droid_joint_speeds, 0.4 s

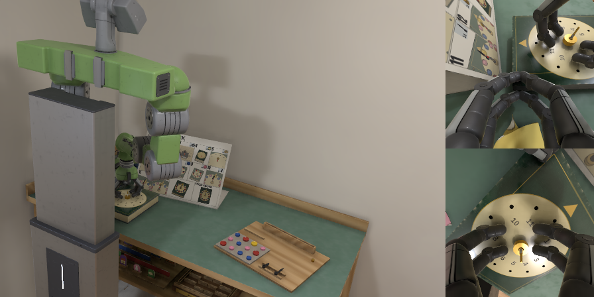R joints -53 5 67 6 28 -95 120, 370 185 841, 0 0 -100, 78 -62 0, 36, tips 18 -26 131, 18 26 131, -18 26 131, -18 -26 131. L joints 33 5 49 21 82 -126 9, 462 266 840, -1 -71 -70, -100 2 -1, 0, tips 19 5 146, 18 -5 145, -18 -5 146, -18 5 146. Torso joints 784. Base. Camera -1028 -926 1816, 84 40 -37, 46 -88 9

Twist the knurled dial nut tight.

[-0.07, -0.13, -0.03, 0.26, 0.05, -0.13, -2.01, 0.72, 0.000, 0.000, 0.000, 0.000, 0.000, 0.000, 0.000, 0.000, 0.000, 0.000, 0.000, 0.000, 0.00, 0.00, 0.00, 0.00, 0.00, 0.00, 0.00, 1.00, 0.001, -0.007, -0.008, 0.000, 0.009, -0.011, 0.000, 0.010, -0.011, 0.000, -0.009, -0.011, 0.000, 0.000, 0.000, 0.000]
